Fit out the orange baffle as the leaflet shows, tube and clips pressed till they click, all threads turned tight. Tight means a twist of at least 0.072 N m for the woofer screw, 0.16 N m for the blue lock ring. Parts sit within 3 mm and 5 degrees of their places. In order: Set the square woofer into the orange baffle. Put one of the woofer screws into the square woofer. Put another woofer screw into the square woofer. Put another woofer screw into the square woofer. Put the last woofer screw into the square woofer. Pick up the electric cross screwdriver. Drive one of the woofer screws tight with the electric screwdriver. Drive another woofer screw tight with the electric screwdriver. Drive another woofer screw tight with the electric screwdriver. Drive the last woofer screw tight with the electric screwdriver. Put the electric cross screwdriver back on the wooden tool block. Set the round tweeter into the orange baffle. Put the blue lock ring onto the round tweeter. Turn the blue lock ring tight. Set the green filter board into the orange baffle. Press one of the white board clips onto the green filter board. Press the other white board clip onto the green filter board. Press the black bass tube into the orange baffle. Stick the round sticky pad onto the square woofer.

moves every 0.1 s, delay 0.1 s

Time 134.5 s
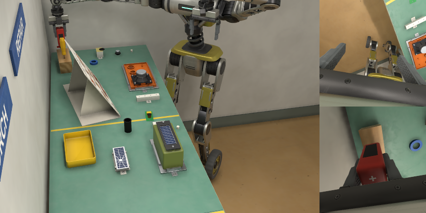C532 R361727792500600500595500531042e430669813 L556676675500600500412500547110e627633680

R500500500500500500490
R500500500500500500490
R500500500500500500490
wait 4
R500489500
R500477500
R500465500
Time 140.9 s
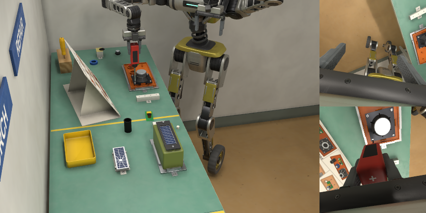C532 R472719719500600500597500523042e437668781 L563676688500600500412500547110e634632692

R500507501
R500506500
R500506500500500500500
hold
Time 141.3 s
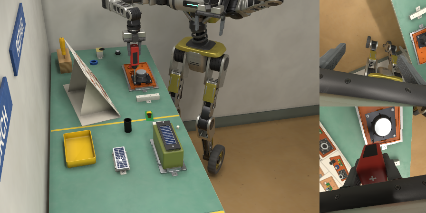C532 R472721719499600500597501523042e437669781 L563676688500600500412500547110e634632692

hold
hold
hold
hold
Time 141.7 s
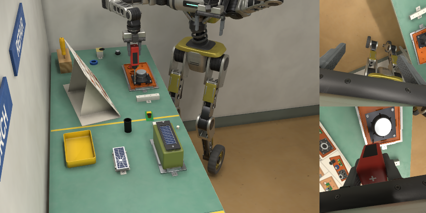C532 R472721719499600500597501523042e437669781 L563676688500600500412500547110e634632692

hold
R500506500
hold
hold
